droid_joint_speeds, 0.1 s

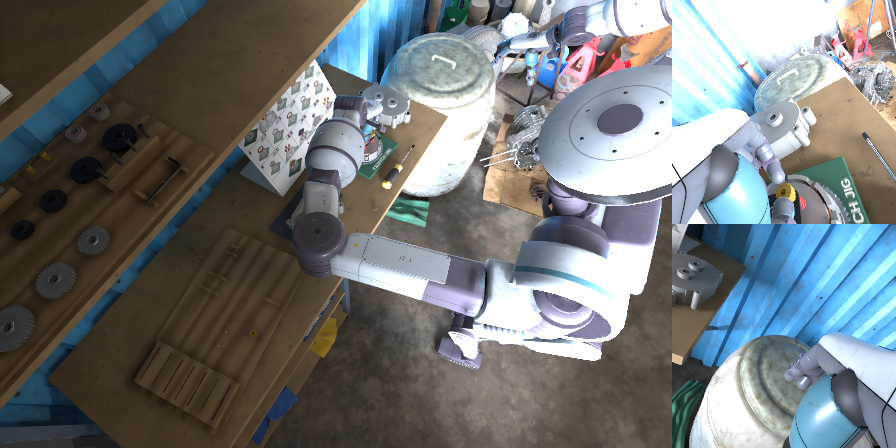R joints 63 139 -78 133 66 -11 48, 299 -653 151, 0 0 -100, 94 -35 0, 119, tips 21 -14 152, 30 130 154, 6 130 155. L joints 115 14 -97 91 96 -46 -13, 654 -247 98, 0 1 -100, -5 100 1, 7, tips 24 -38 134, 26 -78 136, 9 -54 93. Torso joints 448. Base. Camera 324 556 1185, 23 -37 -90, -89 -44 -5

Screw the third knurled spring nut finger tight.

[-0.08, 0.07, 0.07, 0.01, 0.09, 0.09, -0.02, 0.00, 0.000, 0.000, 0.000, 0.000, 0.000, 0.000, 0.000, 0.000, 0.000, 0.03, 0.05, 0.06, 0.36, -1.34, -0.27, 2.13, 0.94, 0.000, 0.000, 0.000, 0.000, 0.000, 0.000, 0.000, 0.000, 0.000, -0.025, 0.000, 0.000, 0.00]
